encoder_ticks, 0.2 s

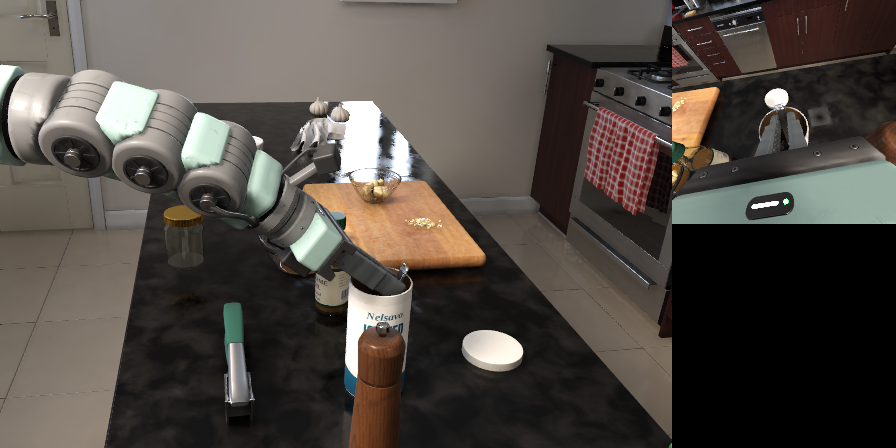R joints 26 -4 26 26 76 -14 -33, 549 -213 1057, 77 8 -63, 11 -99 1, 14. Torso joints 592. Base. Camera 344 -897 1454, 18 89 -41, 98 -18 4
2340,2008,2347,2343,2912,1891,1673,14,592,0,0,2048

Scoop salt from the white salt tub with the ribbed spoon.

2349,2010,2349,2345,2917,1883,1684,0,592,0,0,2048
